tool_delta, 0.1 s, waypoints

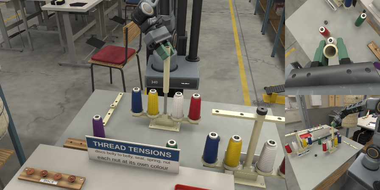R 91 428 978, 52 71 -48, -68 0 -73, 23. Camera 1566, -1 53 85, 100 2 0

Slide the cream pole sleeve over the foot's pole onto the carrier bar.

R450501550499500501492
